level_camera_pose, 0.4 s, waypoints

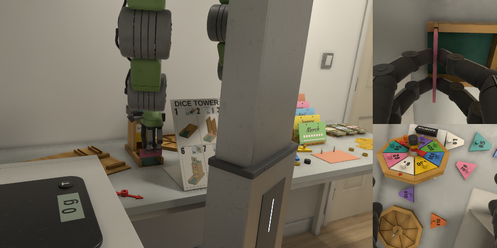R 294 146 1321, 13 94 31, 65 16 -75, 126, tips 18 -74 147, 18 74 147, -18 74 147, -18 -74 147. L -107 396 1072, 0 100 0, -43 0 90, 0, tips 19 7 146, 18 -7 146, -18 -7 146, -18 7 146. Base. Camera 460, 2 26 96, 100 -6 0
R573537580513594531565516425126t500500500i500500500m500500500r500500500 L473599518500600500457500590000t500500500i500500500m500500500r500500500 B500500500

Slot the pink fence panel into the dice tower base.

R573537580513594531565516426126 L473601518t500483491i500524486m500522488r500477487
